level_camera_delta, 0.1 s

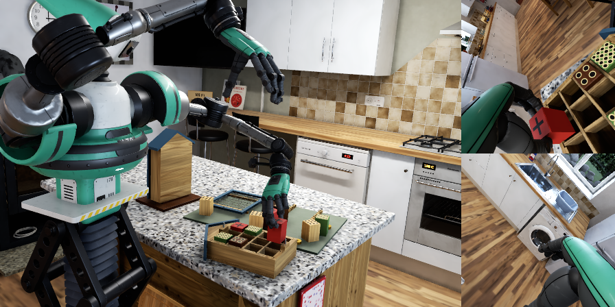R 48 82 899, 0 100 0, 89 0 -46, 96, tips 15 -12 123, 21 106 124, 4 106 125, -13 107 122, -28 104 102. L 156 473 1174, 25 96 -14, 49 0 87, 38, tips 15 -19 124, 24 -71 126, 6 -71 125, -10 -43 56, -22 -42 51. Base. Camera 608, 1 23 97, 100 -5 0

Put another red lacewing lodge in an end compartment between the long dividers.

R500500500 L500501498498500499485t502483497i499510498m500508498r500500500l500500500 B500500500
